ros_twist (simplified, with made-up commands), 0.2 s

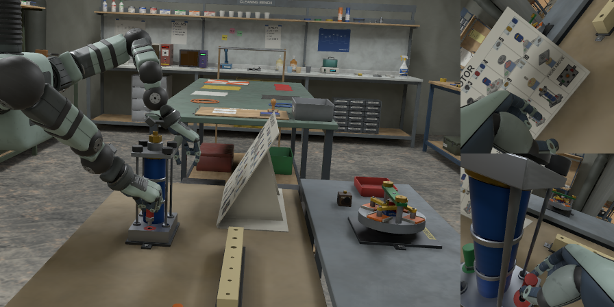R 434 -107 88, 0 53 -85, 100 0 0, 6, tips 13 26 104, 13 52 106, 6 38 53, -9 36 47. L 485 171 143, 0 0 -100, -100 2 0, 21, tips 13 -16 104, 13 -63 106, 5 -36 62, -9 -34 55. Base. Camera 677 -1355 502, -4 98 -21, 100 5 4

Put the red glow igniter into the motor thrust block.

right_twist: {linear: {x: -0.001, y: 0.004, z: -0.018}, angular: {x: -0.03, y: -0.02, z: 0.00}}
right_gripper: {position: 0.000}
right_thumb: {thumb_x: 0.000, thumb_y: 0.000, thumb_z: 0.000}
right_index: {index_x: 0.000, index_y: 0.000, index_z: 0.000}
right_middle: {middle_x: 0.000, middle_y: 0.000, middle_z: 0.000}
right_ring: {ring_x: 0.000, ring_y: 0.000, ring_z: 0.000}
left_twist: {linear: {x: 0.000, y: 0.000, z: 0.000}, angular: {x: 0.00, y: 0.00, z: 0.00}}
left_gripper: {position: 0.021}
left_thumb: {thumb_x: 0.000, thumb_y: 0.000, thumb_z: 0.000}
left_index: {index_x: 0.000, index_y: 0.000, index_z: 0.000}
left_middle: {middle_x: 0.000, middle_y: 0.000, middle_z: 0.000}
left_ring: {ring_x: 0.000, ring_y: 0.000, ring_z: 0.000}
cmd_vel: {linear: {x: 0.000, y: 0.000}, angular: {z: 0.00}}
